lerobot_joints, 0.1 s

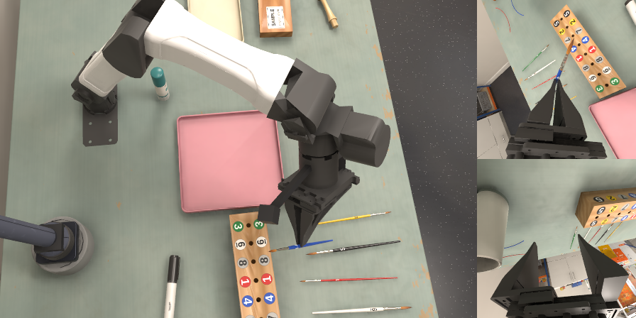R joints -16 -4 112 56 69 -26, 343 -336 112, 36 27 -89, -27 95 18, 75. L joints 31 32 66 60 61 79, 410 -52 169, 4 -59 -80, -66 59 -47, 4. Camera 297 -194 937, 4 34 -94, 100 -9 0
{"right_j1.pos": -16.0, "right_j2.pos": -4.5, "right_j3.pos": 111.7, "right_j4.pos": 56.2, "right_j5.pos": 68.9, "right_j6.pos": -26.3, "right_grip.pos": 100, "left_j1.pos": 31.1, "left_j2.pos": 31.8, "left_j3.pos": 65.6, "left_j4.pos": 59.5, "left_j5.pos": 60.9, "left_j6.pos": 79.2, "left_grip.pos": 6}

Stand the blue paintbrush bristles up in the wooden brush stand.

{"right_j1.pos": -16.0, "right_j2.pos": -4.5, "right_j3.pos": 111.7, "right_j4.pos": 56.2, "right_j5.pos": 68.9, "right_j6.pos": -26.3, "right_grip.pos": 100, "left_j1.pos": 32.2, "left_j2.pos": 32.5, "left_j3.pos": 64.4, "left_j4.pos": 61.5, "left_j5.pos": 51.5, "left_j6.pos": 86.9, "left_grip.pos": 0}
